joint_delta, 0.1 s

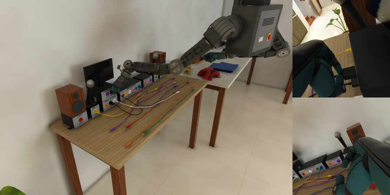R joints -33 46 -12 134 67 -14 27, 343 -99 248, 8 89 -44, 99 -2 15, 9, tips 18 30 106, 18 64 108, 7 43 75, -10 40 66. L joints 34 21 14 49 -35 -80 103, 543 659 113, 17 20 -96, 47 -88 -10, 0, tips 15 -38 106, 19 -54 109, 7 -45 63, -10 -43 56. Torso joints 491. Base. Camera -558 1274 726, 69 -56 -46, -64 -77 -1

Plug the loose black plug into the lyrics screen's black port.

R506495498498496495502501t500500500i499500500m500500500r500500500 L522503495474496508504501t504489494i502512492m500500500r500500500 B500500500
